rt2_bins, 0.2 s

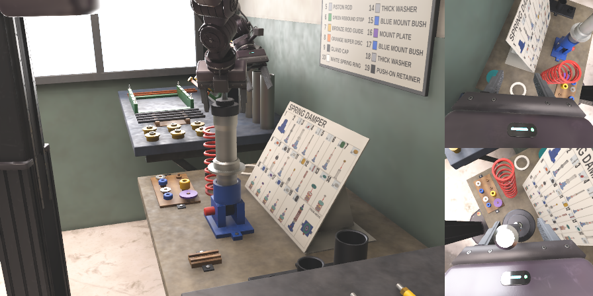R 432 -39 321, 6 46 -88, 99 -11 0, 79. L 545 315 301, 30 -51 -81, -86 -50 0, 66. Base. Camera 424 -1138 575, 0 95 -31, 100 -1 -3

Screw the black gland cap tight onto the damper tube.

0 128 128 128 127 128 205 72 128 128 128 128 128 128 102 128 128 128
